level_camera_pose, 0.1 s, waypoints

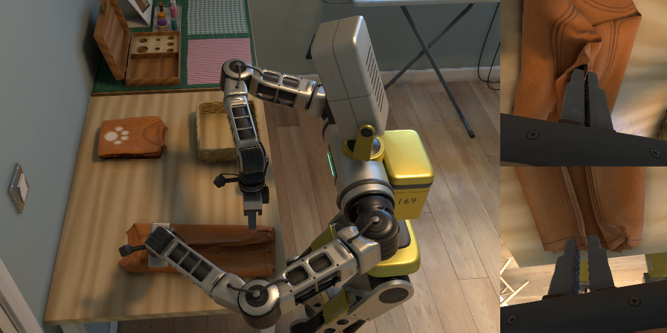R 8 1159 908, 2 99 -17, -5 17 98, 10. L -251 1210 863, -21 83 52, 3 -53 85, 2. Base. Camera 1271, 0 72 69, 100 0 0
R502790477502599483495517598010 L437802466479583552503447585002 B500500500

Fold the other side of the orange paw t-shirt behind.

R502790477501598482495518598010 L438801468477587543503457590004
